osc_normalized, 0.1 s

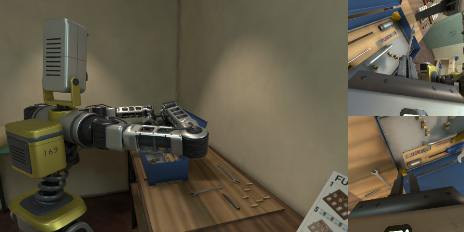R 391 -301 189, 29 2 -96, 69 69 22, 16. L 451 -138 186, -56 -59 -58, -79 16 59, 3. Base. Camera -409 -738 549, 85 48 -22, 49 -87 2

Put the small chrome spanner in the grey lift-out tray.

[-0.024, -0.123, -0.079, -0.011, 0.061, 0.031, 0.70, 0.005, 0.000, -0.031, 0.013, -0.097, -0.052, 1.00, 0.000, 0.000, 0.000]
